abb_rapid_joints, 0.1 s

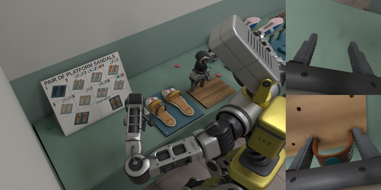R joints 87 54 -103 109 -97 76 -112, 412 -229 30, 0 0 -100, 21 98 0, 68. L joints 65 62 -64 113 81 -98 38, 400 280 100, 0 0 -100, 18 98 0, 56. Torso joints 373. Base. Camera -143 780 1060, 51 -51 -70, -72 -69 -3
T_ROB_R: MoveAbsJ [87.0,53.6,-103.3,109.0,-96.9,75.9,-111.7], vmax, fine, tool0;
T_ROB_R: g_MoveTo 68.1;
T_ROB_L: MoveAbsJ [65.4,62.5,-63.8,113.5,81.3,-98.2,37.7], vmax, fine, tool0;
T_ROB_L: g_MoveTo 56.5;
Set_torso [372.7];
Set_base [0.0,0.0,0.0];

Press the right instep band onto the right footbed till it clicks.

T_ROB_R: g_MoveTo 52.5;
Set_base [0.0,0.1,0.0];
